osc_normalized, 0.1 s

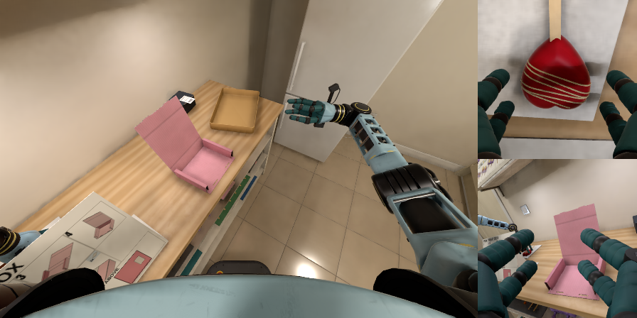R 590 -180 314, 4 100 8, 93 -1 -37, 44, tips 18 -30 131, 19 30 131, -19 30 131, -19 -30 131. L 198 629 38, 0 0 -100, 87 -48 0, 93, tips 19 55 131, 19 -54 132, -19 -55 131, -19 54 131. Base. Head 0 54. Camera 125 2 676, 58 0 -81, 0 -100 0

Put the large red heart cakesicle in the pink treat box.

[0.000, 0.000, 0.000, 0.000, 0.000, 0.000, 0.22, 0.000, 0.000, 0.000, 0.000, 0.000, 0.000, 0.000, 0.000, 0.000, 0.000, 0.000, 0.000, -0.004, 0.001, -0.006, 0.000, 0.000, 0.000, -0.68, 0.000, 0.000, 0.000, 0.000, 0.000, 0.000, 0.000, 0.000, 0.000, 0.000, 0.000, 0.000, 0.000, 0.000, 0.000, 0.000, 0.000]
